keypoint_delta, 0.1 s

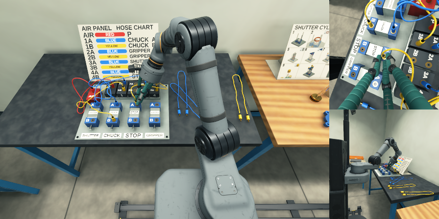R -129 612 484, -43 86 -27, -81 -24 54, 16. Base. Head 0 55. Camera 689, 0 82 57, 100 0 0

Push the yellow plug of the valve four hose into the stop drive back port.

R476489486540518537564530519 B500500500
